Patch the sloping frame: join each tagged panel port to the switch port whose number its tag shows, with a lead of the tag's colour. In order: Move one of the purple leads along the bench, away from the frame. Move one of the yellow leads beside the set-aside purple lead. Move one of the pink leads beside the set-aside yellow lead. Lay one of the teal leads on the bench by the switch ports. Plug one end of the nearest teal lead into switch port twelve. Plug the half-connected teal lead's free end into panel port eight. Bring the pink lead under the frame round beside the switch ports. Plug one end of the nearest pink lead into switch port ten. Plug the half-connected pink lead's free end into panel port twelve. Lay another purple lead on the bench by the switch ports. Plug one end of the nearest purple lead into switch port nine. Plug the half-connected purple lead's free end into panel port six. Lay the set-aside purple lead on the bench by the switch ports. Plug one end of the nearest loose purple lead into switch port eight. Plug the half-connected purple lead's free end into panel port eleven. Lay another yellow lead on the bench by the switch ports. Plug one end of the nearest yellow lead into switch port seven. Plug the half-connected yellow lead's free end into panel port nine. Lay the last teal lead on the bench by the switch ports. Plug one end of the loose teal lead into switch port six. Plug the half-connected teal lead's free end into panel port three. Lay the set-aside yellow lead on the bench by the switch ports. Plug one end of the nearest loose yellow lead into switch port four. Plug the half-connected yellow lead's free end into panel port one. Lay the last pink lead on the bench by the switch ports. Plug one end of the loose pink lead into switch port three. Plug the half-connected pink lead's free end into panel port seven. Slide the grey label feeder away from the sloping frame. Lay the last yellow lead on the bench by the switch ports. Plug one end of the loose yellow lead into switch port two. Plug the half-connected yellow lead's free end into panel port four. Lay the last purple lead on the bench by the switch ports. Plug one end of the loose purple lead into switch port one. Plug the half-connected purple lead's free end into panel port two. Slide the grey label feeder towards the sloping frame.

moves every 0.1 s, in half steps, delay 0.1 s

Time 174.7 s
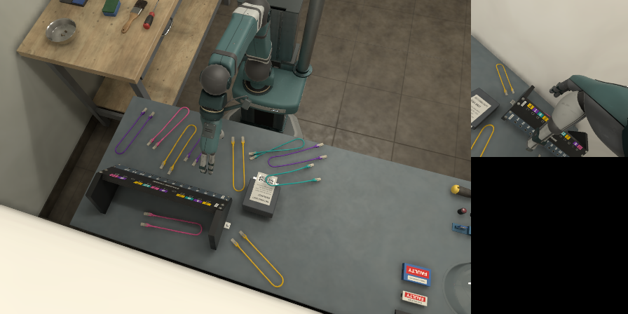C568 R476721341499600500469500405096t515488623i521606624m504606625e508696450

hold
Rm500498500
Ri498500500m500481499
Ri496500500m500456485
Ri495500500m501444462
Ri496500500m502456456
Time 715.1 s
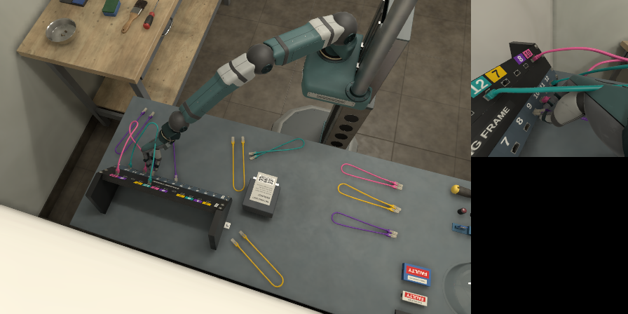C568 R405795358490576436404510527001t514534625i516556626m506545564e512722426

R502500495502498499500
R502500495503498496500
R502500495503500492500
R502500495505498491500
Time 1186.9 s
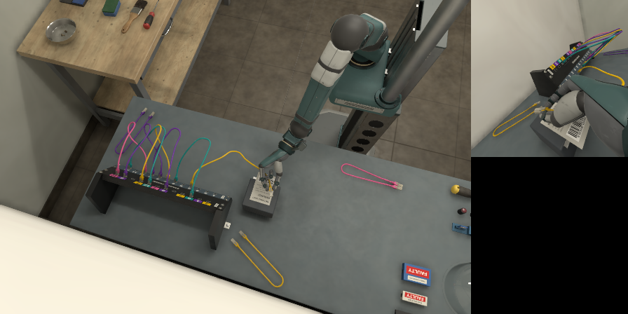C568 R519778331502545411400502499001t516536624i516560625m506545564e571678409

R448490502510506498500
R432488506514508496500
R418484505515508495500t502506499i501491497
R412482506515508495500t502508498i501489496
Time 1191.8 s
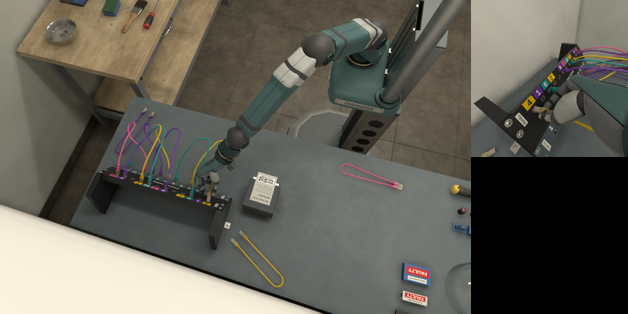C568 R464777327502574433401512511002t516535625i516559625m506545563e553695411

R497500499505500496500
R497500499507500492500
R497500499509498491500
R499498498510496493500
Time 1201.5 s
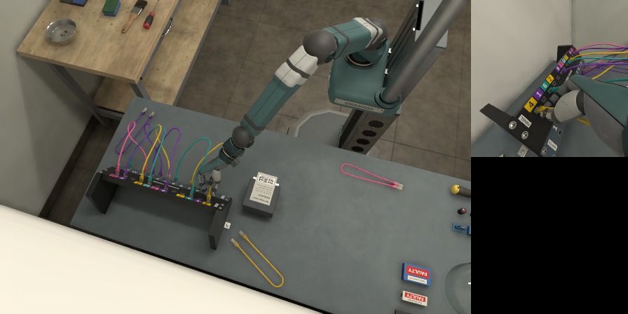C568 R465776327496566425402511515000t515540624i516559626m506544568e554693411

R501502488500500500500
R501502488
R501502488
R502502490
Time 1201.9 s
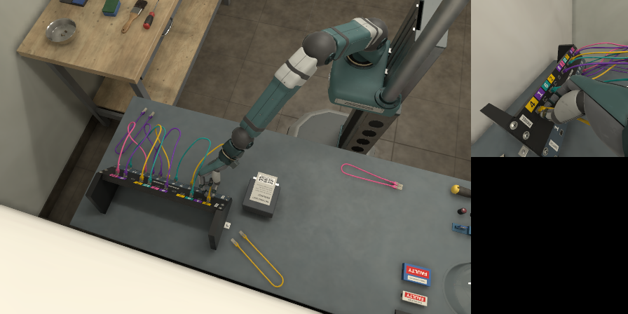C568 R465777326496566425402511515000t515540624i516559626m506544568e554694410

hold
hold
R504500489m500500499
R505500487500498500500
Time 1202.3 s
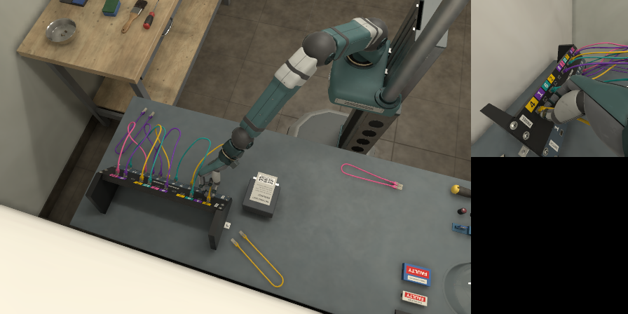C568 R465777326496566425402511515000t515540624i516559626m506544568e553694410

R505498487
R505498487t501508497i501492497
Rt501510497i501490497
hold
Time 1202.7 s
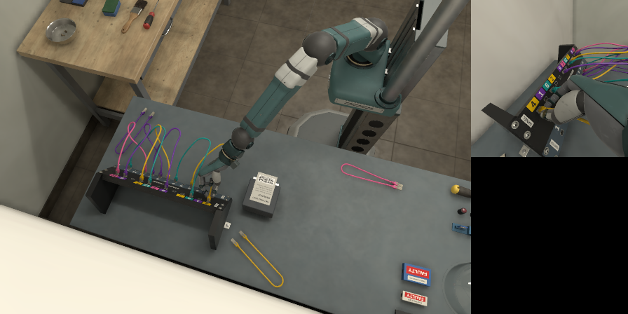C568 R466776325497566425402511514000t514540624i516560626m506544567e554694410

Rt502512496i502488496m500501499
hold
Rt502514495i502486495m500501498
hold
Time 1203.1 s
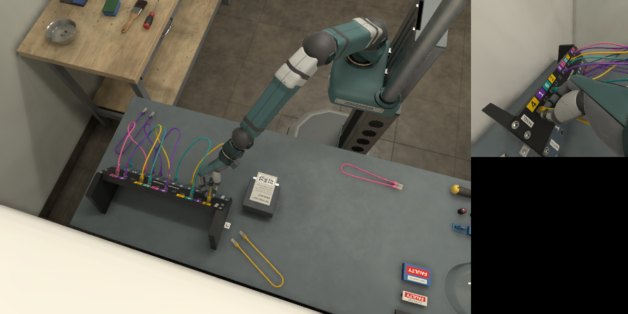C568 R466776325497566425402511514000t514540624i516559625m506544566e554694410

Rt502515494i502485495m500500498
R504500489
R502498495498500501500
R502496499
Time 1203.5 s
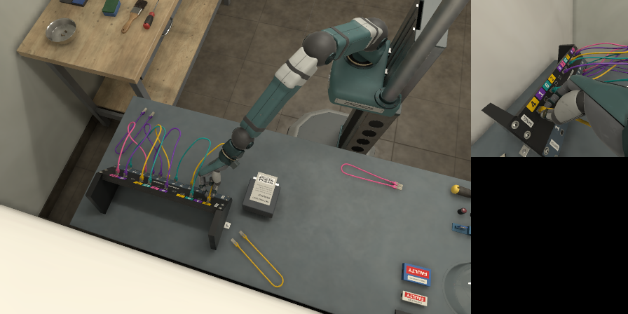C568 R466776325497566425402511514000t514540624i516559625m507545564e554694410

R502496499
R504496498m500501499
hold
hold
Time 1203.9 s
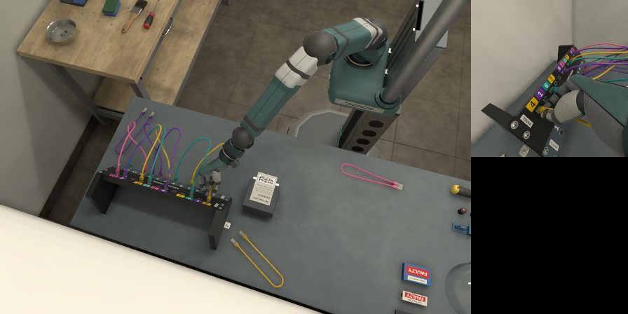C568 R466776326496566425402511515000t514540624i516557625m507545564e554693411

hold
Rt503513495i502490496m500499500
Rt502504498i500498499m500498503
Rt501492500i499507500m500497506
Rt501487500i499511501m500499510
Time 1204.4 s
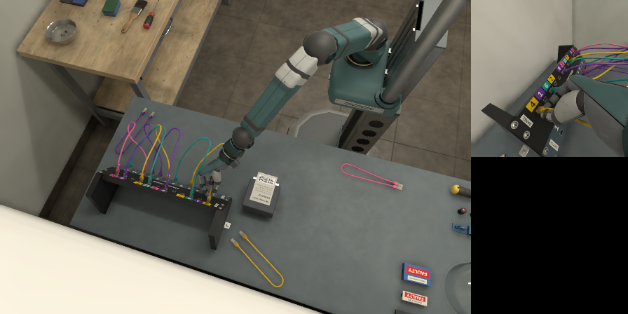C568 R466776326496566425402511515000t514539624i516556624m507544564e554693411

Rt502487500i499512501m499500509
Rm499501507
Rt501497500i500502500m499501505
Rm500501504
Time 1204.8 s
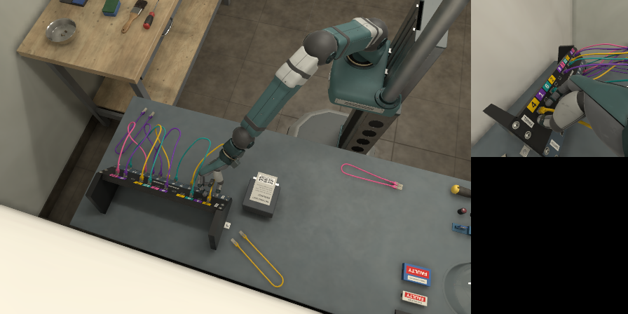C568 R466775325496565425402511514013t515527624i515567625m506543573e554693411

R500494500t500501500
R503482501
R508468503
R513456505m500500499
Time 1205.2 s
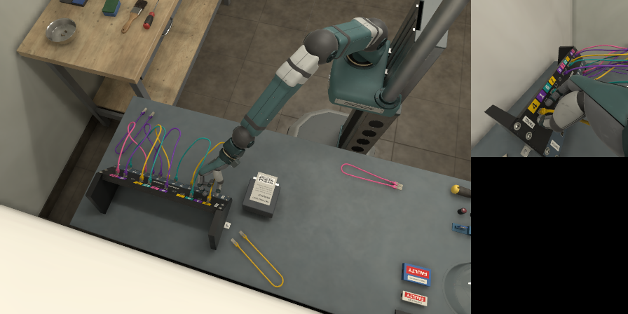C568 R466774325496566425402511514014t516527624i515568625m506544577e554692411

R516452506m500500498
R513458505
R510470502m500500498
hold
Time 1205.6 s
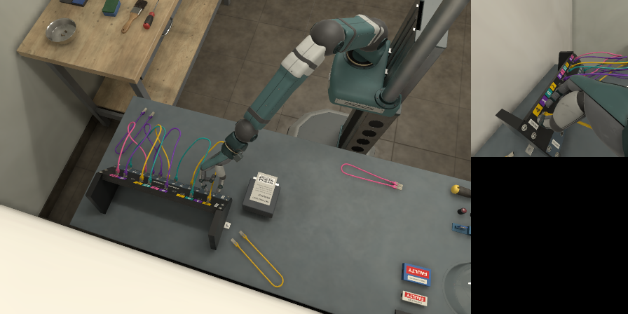C568 R469764327496565424402511514014t516527624i515567625m506544575e558686413

R502496499
hold
hold
hold
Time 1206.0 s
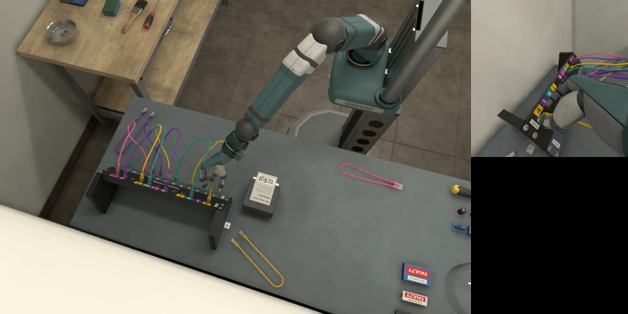C568 R469763327497565424402511514014t516527624i516567625m506544574e559684414

hold
Rt499498501i499502501
Rt499489502i499512502
Rt499476502i499526501
Rt500469500i500530499
Rt501471497i501527496
Rt501481497
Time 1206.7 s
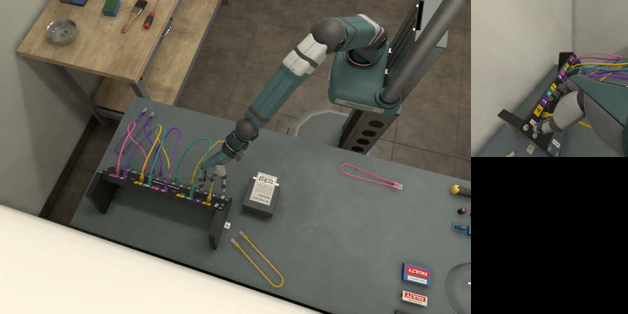C568 R469764327497565424402511514037t515512626i514585627m506544574e559685414

hold
Rt500496499
Ri500501500
hold
R501488506
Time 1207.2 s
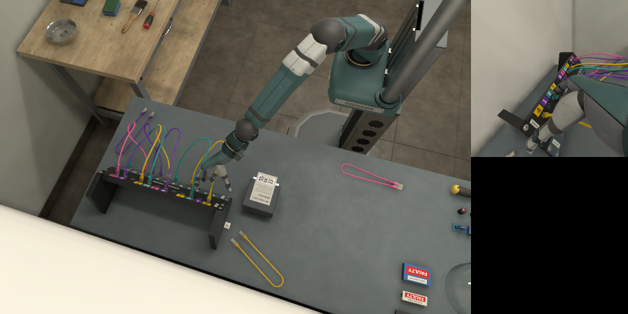C568 R469764327497565424402511514072t515488623i515606623m506544574e559685414

R502472514t500502501i500496502
R513462523503500501500t500512501i500482498
R531464528505496502500i500483499
R559486527512490503500t500512501i500488498
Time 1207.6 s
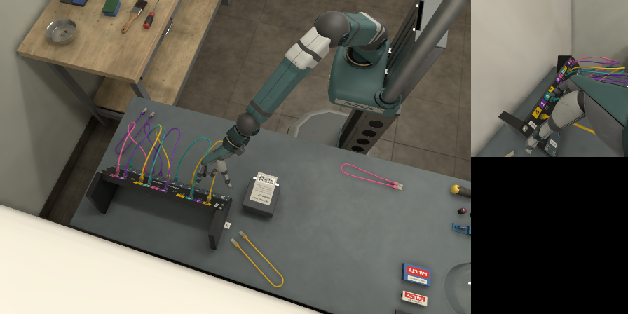C568 R471758330496566425402511514062t515492624i515594625m506544574e560681416

R587514525518482505500t500508499i500490487
R609534526523474507500t500504498i501488485
R623542526524470509500t500506494i501490486
R627544526524468509500t500511487i501493494
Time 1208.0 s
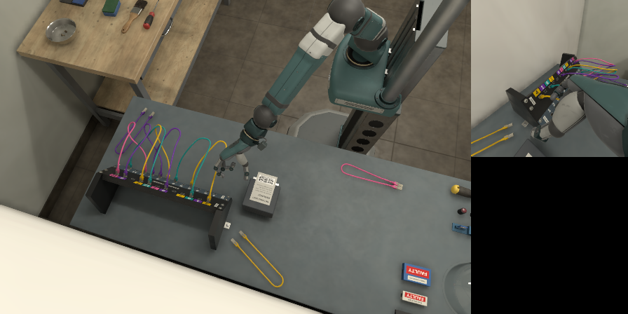C568 R486761335502574433400506504044t516503624i516580614m506544574e568671420

R629544525524466509500t500511483i500498498
R629544525524464509500t500510487i500497500
R631544525524462509500t500504497
R631544525524462509500t500499503i501495499m500500499
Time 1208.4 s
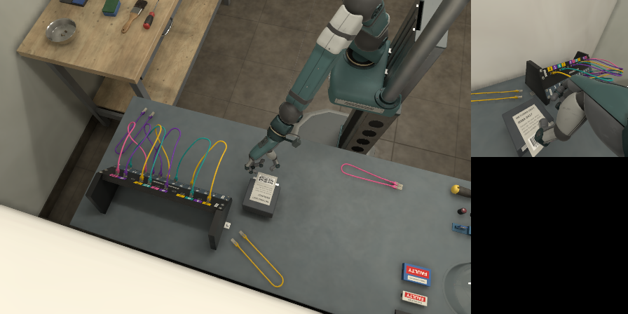C568 R516771343511586450402499478027t516517608i516574608m506544574e578665423

R631546525524460509500t500502499i500499500m500499500
R633546524523458511500t500501498i500498499m500500499
R632546522521456512500t500505497i500496499m500500497
R635546523521454512500t500498499i500501500m500500499
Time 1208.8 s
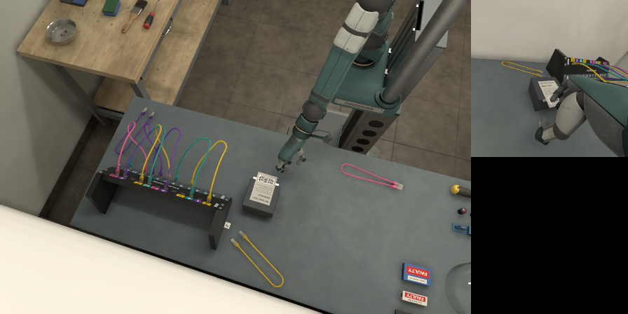C568 R539780349515593466411498454024t516518608i517571607m506544574e586661424

R635546523520452510500t501502499m500500501
R632544522519450511500t501502499
R625542521517450512500
R611538519516456510500
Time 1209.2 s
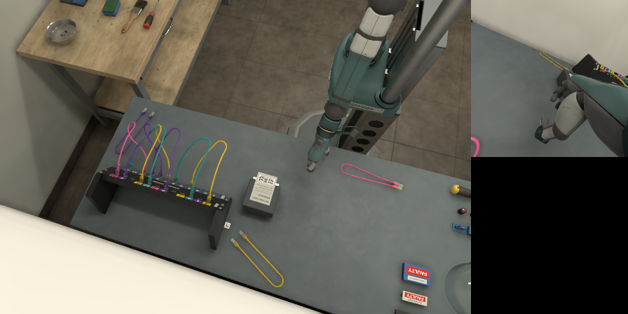C568 R568790356514598486435499424022t517521607i517572607m506544574e592660422

R594532516512462507500
R573524510509470505500
R554516508506478504500
R530510503503488501500
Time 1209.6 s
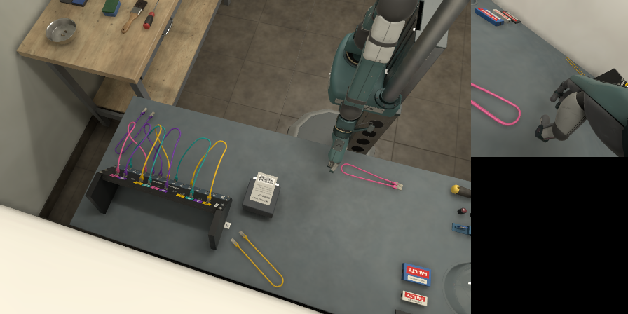C568 R585796360510599497456502410021t517522607i517572607m506544574e598661418

R514504502
hold
R502500499500500500500
hold
B495500500
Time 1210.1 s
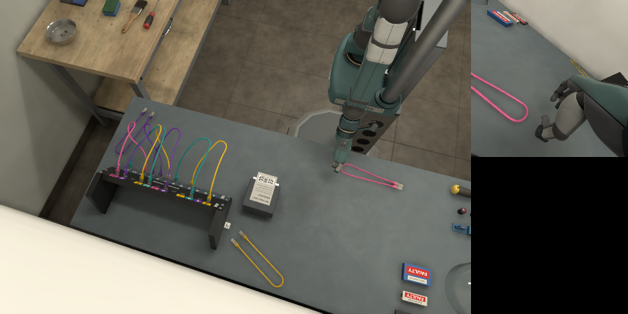C568 R587797361510599498459503409021t517522607i517572607m506544574e599661417

B484500500
B469500499
B456500499
B446500499
